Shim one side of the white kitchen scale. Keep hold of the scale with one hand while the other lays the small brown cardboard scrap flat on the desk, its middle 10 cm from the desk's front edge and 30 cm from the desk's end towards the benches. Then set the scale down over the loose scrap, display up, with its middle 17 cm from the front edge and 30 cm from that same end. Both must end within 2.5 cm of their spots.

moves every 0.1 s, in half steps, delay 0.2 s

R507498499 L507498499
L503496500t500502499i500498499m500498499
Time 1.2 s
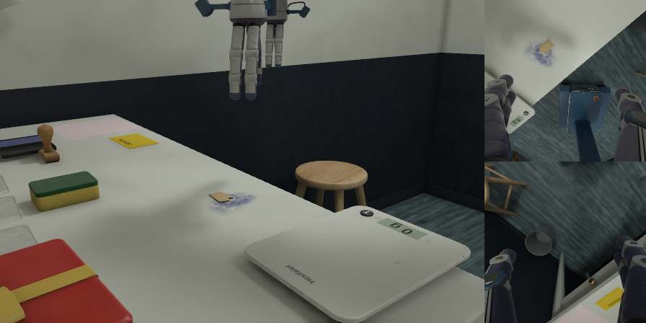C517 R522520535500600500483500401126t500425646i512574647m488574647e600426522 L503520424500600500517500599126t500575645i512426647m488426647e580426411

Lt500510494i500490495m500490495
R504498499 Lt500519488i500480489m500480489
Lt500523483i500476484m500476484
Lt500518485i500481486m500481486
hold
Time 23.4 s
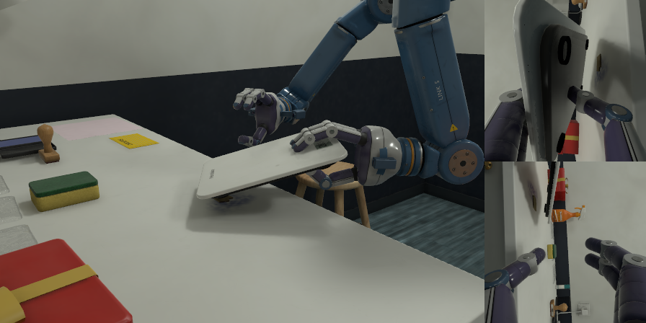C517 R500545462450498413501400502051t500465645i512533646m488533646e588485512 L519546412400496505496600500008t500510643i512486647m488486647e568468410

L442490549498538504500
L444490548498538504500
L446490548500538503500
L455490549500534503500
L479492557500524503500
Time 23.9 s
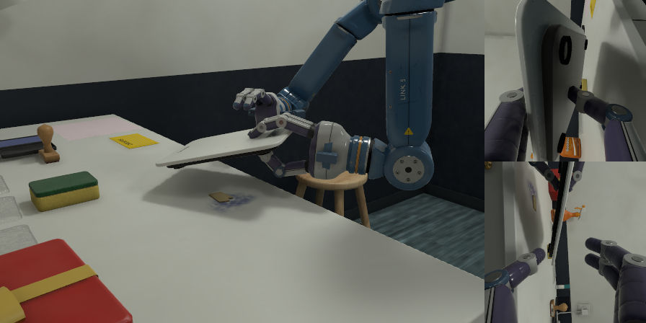C517 R500545462450498413501400502051t500465645i512533646m488533646e588485512 L504544427408494538494600502008t500510643i512486647m488486647e567466402

L504494564500514503500
L524494562t500479490m500527485
L532494560501504501500
L535496557
L534496553
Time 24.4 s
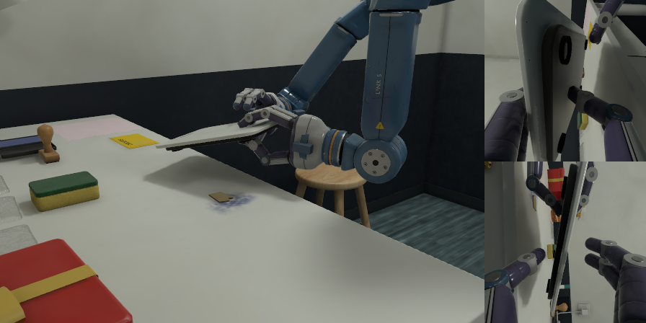C517 R500545463450498413501400502051t500465645i512533646m488533646e588485512 L504544443413494549494600502008t500510643i512486647m488486647e568466411

L529496544
L522496534501500504500
L515496519
hold
hold
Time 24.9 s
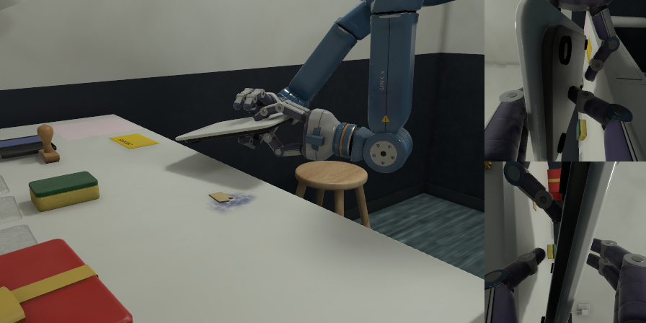C517 R500545463450498413501400502051t500465645i512533646m488533646e588485512 L510544453414493550493600503008t500510643i512486647m488486647e570467423

Lt500480491i500526486
hold
hold
hold
L506494500
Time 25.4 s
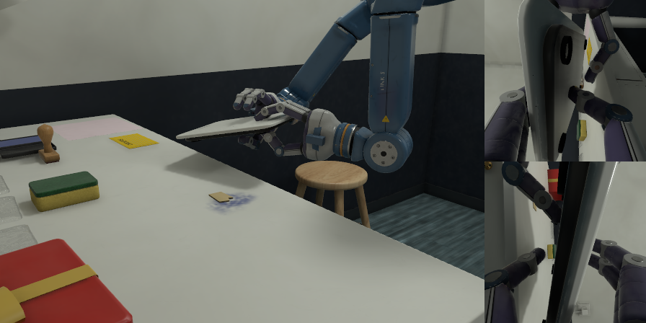C517 R500545462450498413501400502051t500465645i512533646m488533646e588485512 L510544453414493550493600503008t500511644i512486647m488486647e570467423

hold
hold
L503494500
hold
Rt500505500i500495500m500495500
hold
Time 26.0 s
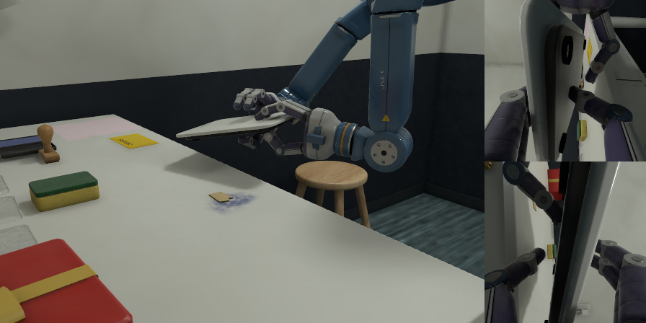C517 R500545462450498413501400502051t500465645i512533646m488533646e588485512 L510544453414493550493600503008t500511644i512486647m488487647e571466423

Rt500505500i500495500m500495500 Li500525486m500527484
Rt500505500i500495500m500495500
Rt500505500i500495500m500495500
Rt500505500i500495500m500495500
Rt500505500i500495500m500495500
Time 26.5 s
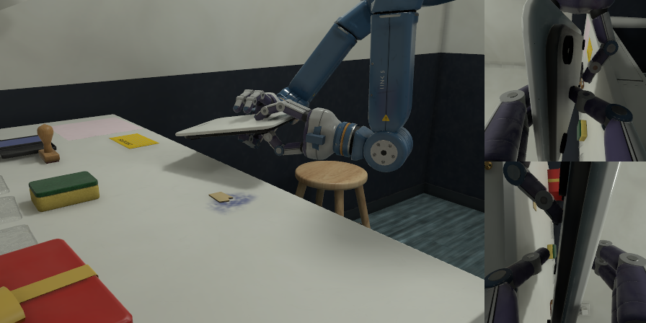C517 R500545462450498413501400502036t500473645i512526647m488526647e588485512 L510544453414493550493600503008t500511644i512487647m488487647e571466423

Rt500505500i500495500m500495500
Rt500505500i500495500m500495500
Rt500505500i500495500m500495500
Rt500505500i500495500m500495500
Rt500505500i500495500m500495500
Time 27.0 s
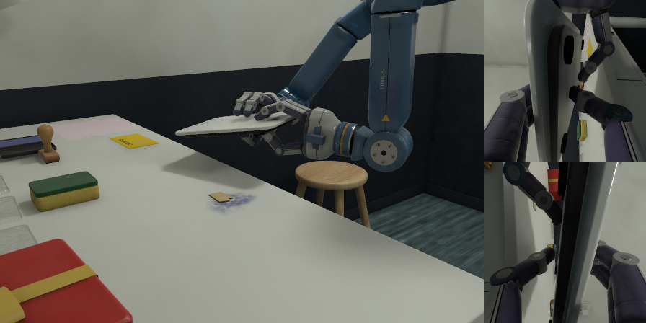C517 R500545462450498413501400502022t500480645i512519647m488519647e588485512 L510544453414493550493600503008t500511644i512487647m488487647e571466423

Rt500505500i500495500m500495500
Rt500505500i500495500m500495500
Rt500499500i500500499m500495500
Rt500499500m500495500
Rt500503499i500498499m500499500
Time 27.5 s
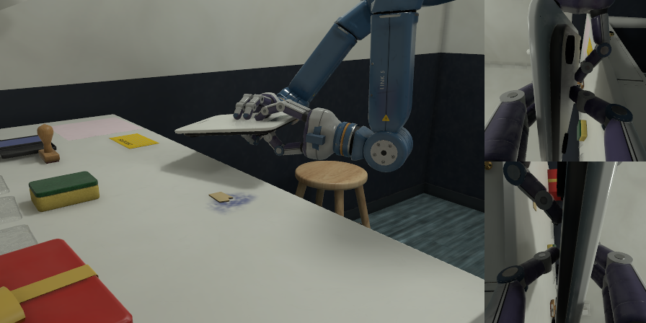C517 R500545462450498413501400502012t500485646i512515647m488512647e588485512 L510544453414493550493600503008t500512644i512487647m488487646e570466423

Rt500515495i500490497m500493497
Rt500525488i500482493m500485492
Rt500529483i500477490m500478489
Ri500477490
Rt500527484
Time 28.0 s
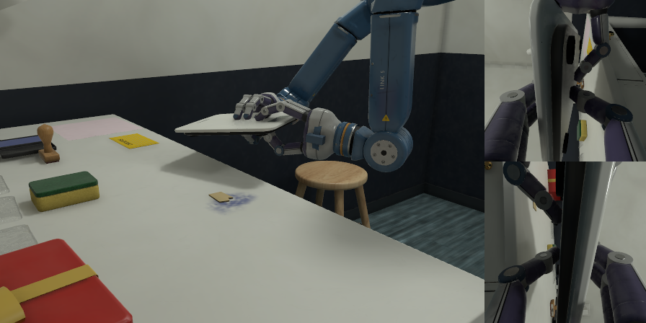C517 R500545462450498413501400502008t500487645i512514646m488511646e588485512 L510544453414493550493600503008t500512644i512487647m488487646e571466423

Rm500478489
R514494498
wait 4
R514492498
hold
hold
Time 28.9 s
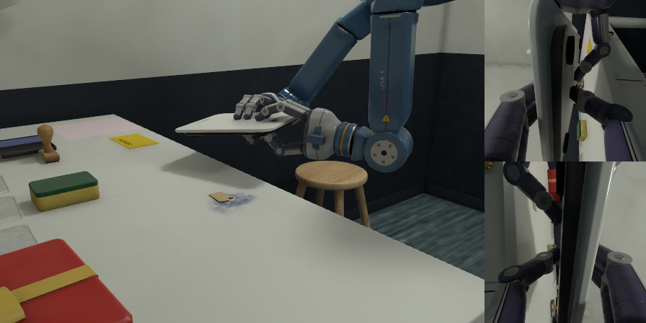C517 R500545463450498413501400502008t500488645i512514646m488511646e588484512 L510544453414493550493600503008t500512644i512487647m488488646e570466423

Lt500479491m500527484
Rt500527485i500477489
L503498500500500500500t500483493i500519491m500522489
Lt500490498i500513495m500513495
Lt500515507i500487504m500489504
Lt500542507i500456505m500456505
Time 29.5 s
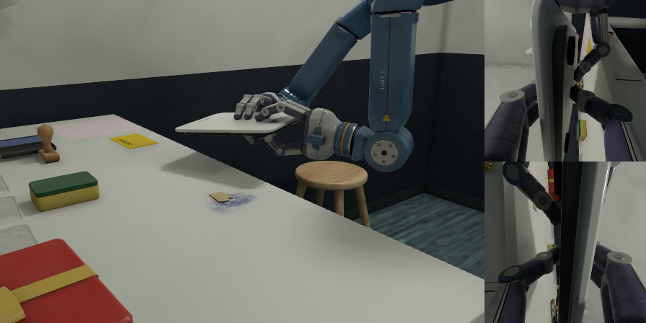C517 R501545463450498413501400502007t500487645i512513646m488511646e588484512 L510544453414493550494600503009t500513645i512487647m488488646e570466423

Lt500552502i500449503m500448503
Lt500540497i500463499m500453497
Lt500526493i500475494m500474494
Lt500514495i500485495m500486496
Lm500494497
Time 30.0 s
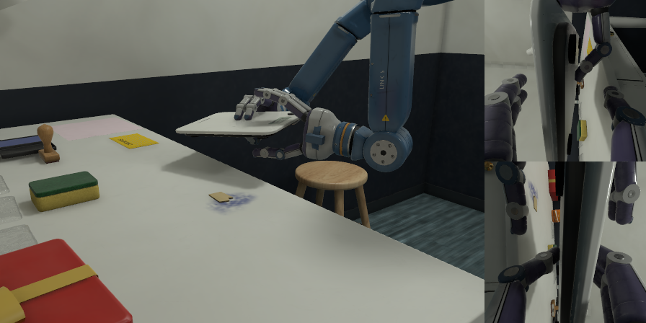C517 R501545462451498413501400502007t500487645i512513646m488511646e588484512 L510544453414493550493600503116t500567649i512436650m488432649e570466423

L509498498t500498498i500501498m500503498
L525498489499500499500t500489499i500510499m500511499
L547498477497500497500t500489499i500511499m500511499
L568500465497500494500t500489500i500511500m500512500
L574500457498498491500t500492500i500511500m500512500
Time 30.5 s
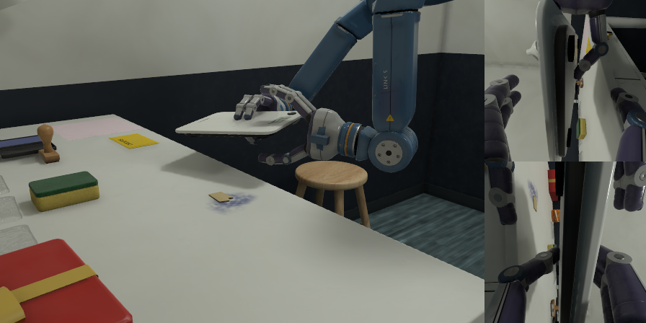C517 R501545462451498413501400502007t500487645i512513646m488511646e588484512 L515544451414494550495600502111t500565646i512437647m488437647e570465422

L562500452498494486500t500494500i500512500m500513500
L536498457501492480500t500495500i500511500m500512500
L509496459504488475500t500494499i500512496m500512494
L489494464504484472500t500493499i500512491m500512489
L482494468504484469500t500491500i500514485m500513486
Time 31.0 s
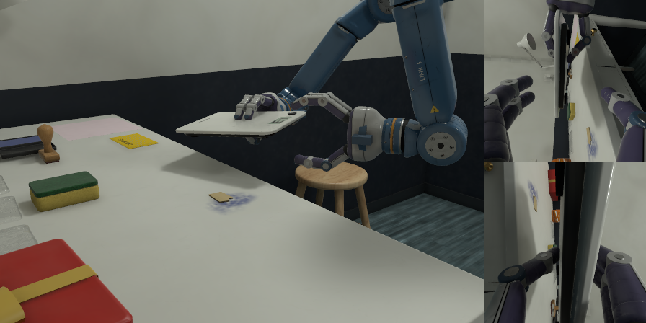C517 R501545462451498413501400502007t500487645i512513646m488511646e588484512 L526544439411509545510599502082t500554646i512454646m488456645e569459415

L479492468504484469500t500491497i500511488m500511490
L479492468504484469500t500490493i500509493m500504494
L479492468506484471500t500491490i500503498m500503498
L479492468506484471500t500488487i500503499m500503499
L479494468504484469500t500489491
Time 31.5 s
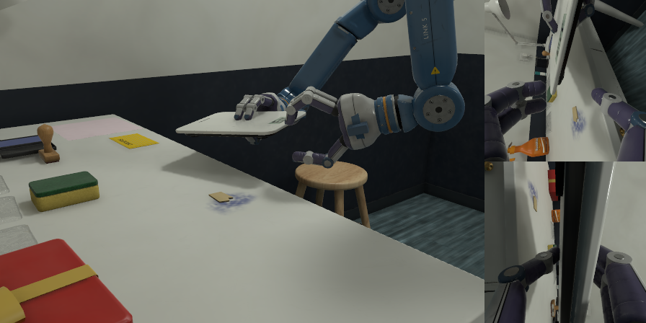C517 R501545462451498413501400502007t500487645i512513646m488511646e588484512 L519544429411534531539591511050t500537637i512472631m488470631e572443410

L479494468504484469500t500495499i500503499
L479492468503484470500t500497503i500507498m500507498
L478492466504484469500t500503500i500499500m500501500
Rt500526486i500476489 L478492466504484469500t500500497i500498501m500499501
L478492466504482469500m500497501
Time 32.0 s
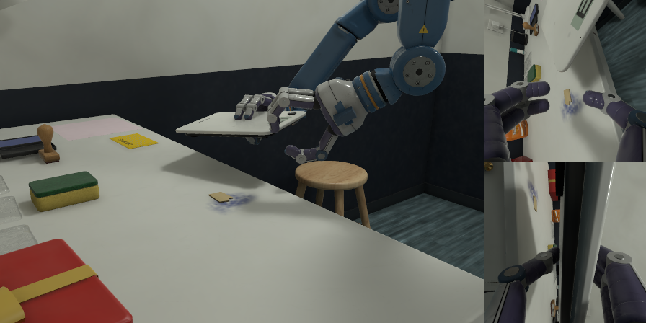C517 R501545462451498413501400502007t500487645i512513646m488511646e588484512 L513543422419555522559578520037t500530633i512476630m488476630e577430402

L478494466504482469500t500498498
L478494466504484469500t500498499
L482494468504486469500
L490492480500492467500
L504490486496498466500
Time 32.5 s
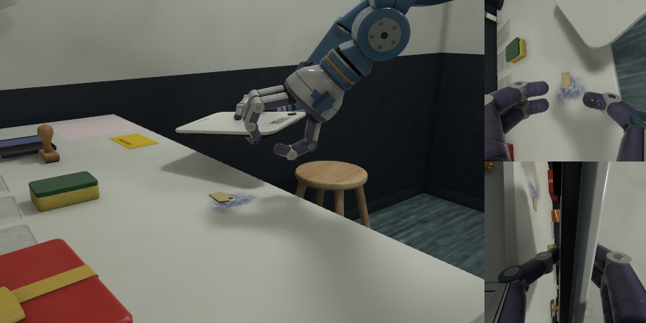C517 R501545462450498413501400502007t500487645i512513646m488511646e588484512 L506543413435575514574558534039t500529629i512473631m488473631e581424393

L503490492493502466500
L500494500496502466500
L506498500496502466500
L504496499496502466500
L487508501497492473500
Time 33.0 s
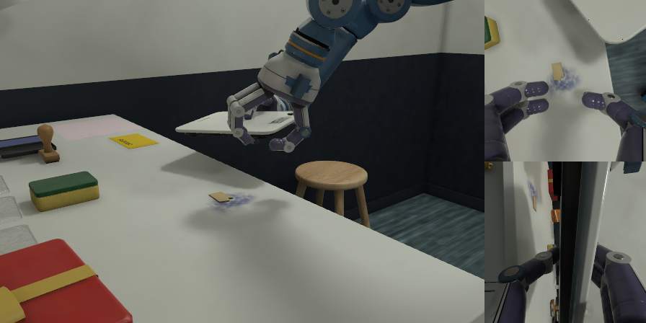C517 R500545463450498413501400502007t500487645i512513646m488511646e588484512 L506542412462592512589532532038t500528629i512473631m488473631e581423395

L470524503501482480500
L460536506504476486500
L457538506505474488500
L461534505505476490500
L469528504503480492500
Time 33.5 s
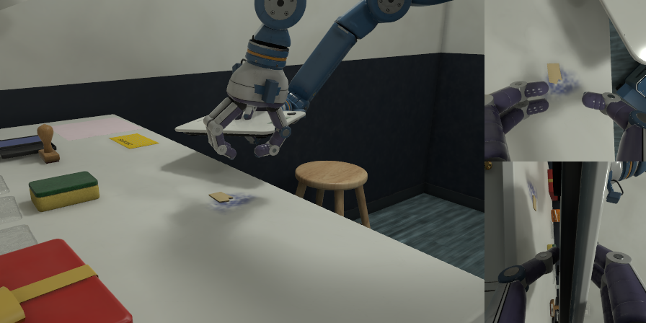C517 R500545463450498413501400502007t500487645i512513646m488511646e588484512 L496551414481598509587513548038t500528629i512473631m488473631e574437401

L477520504503484492500
L486514502503488495500
L496506498501492499500
hold
hold
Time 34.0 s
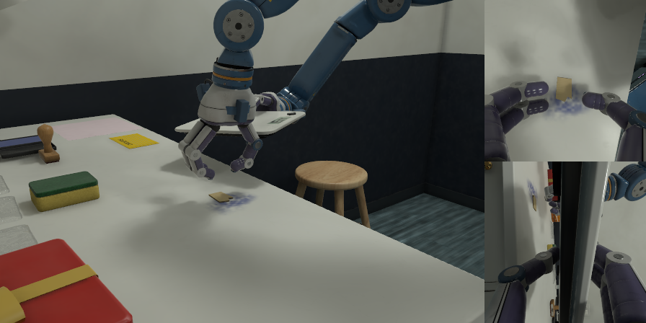C517 R500545462450498413501400502007t500487645i512513646m488511646e588484512 L490556415486599509582507557038t500528629i512473631m488473631e569450403

hold
L507516496500506500500
L507536496501510499500
L510540496
Ri500476488 L511532498
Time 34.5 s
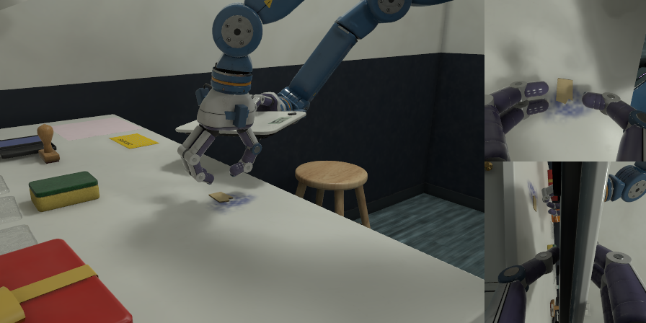C517 R500545462450498413501400502007t500487645i512513646m488511646e588484512 L490561414487599510584506554038t500528629i512473631m488473631e568454403

L513522499
L514516498500502500500
L514510498
hold
Lt500500501
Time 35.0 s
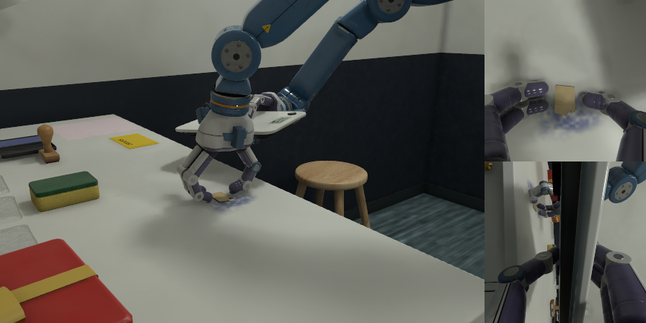C517 R501544463450498413501400502007t500487645i512513646m488511646e588484512 L489565414486598510584506553038t500528629i512473631m488473630e568459403

L519508497
hold
hold
Lt500496502i500505500m500505501
Lt500496501m500505500
Li500505500m500505500
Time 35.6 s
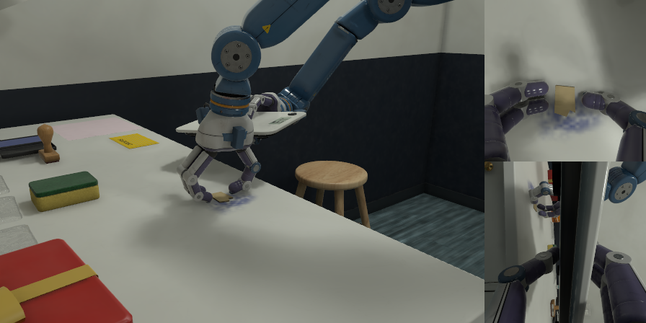C517 R501545463450498413501400502007t500487645i512513646m488511646e588484512 L489565414486598510584506553038t500528629i512473631m488473630e568459403

Lt500497500i500505500m500505500
Li500505500m500505500
Lt500498501i500505500
Lt500497501i500505500m500505501
Lt500497501i500505500
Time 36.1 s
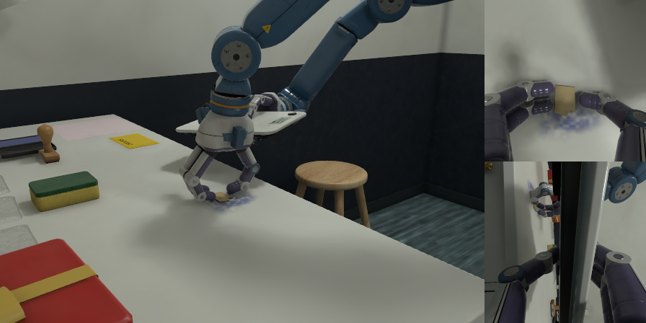C517 R501545463450498413501400502007t500487645i512513646m488511646e588484512 L489565414486598510584507553026t500523629i512481631m488480630e568459403

Lt500496501i500505500m500505501
Lt500496500i500505500m500505500
Lt500501500i500505500m500500501
Li500505500
Li500505500
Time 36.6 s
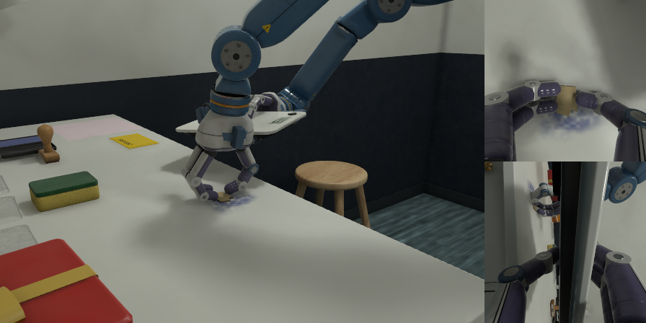C517 R501545462450498413501400502007t500487645i512513646m488511646e588484512 L489565414486598510584507553017t500520630i512488631m488485631e568459403

Li500505500
Lt500496500i500501499m500501500
Lt500494499i500501498m500503499
hold
Lt500494498i500501499m500505498
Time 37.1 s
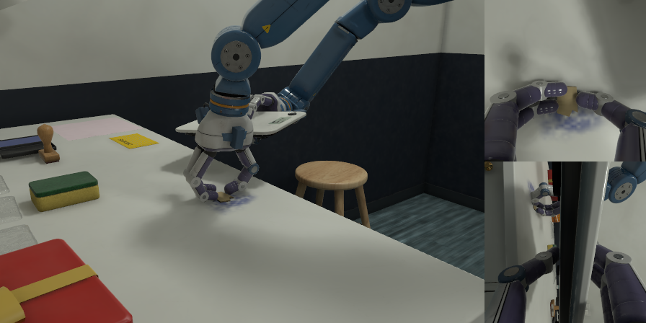C517 R501545463450498413501400502007t500487645i512513646m488511646e588484512 L489565414485598510584507553014t500520629i512494630m488484631e568459403

Rt500526486i500476487
hold
hold
L519502497
L519494497
L517488498
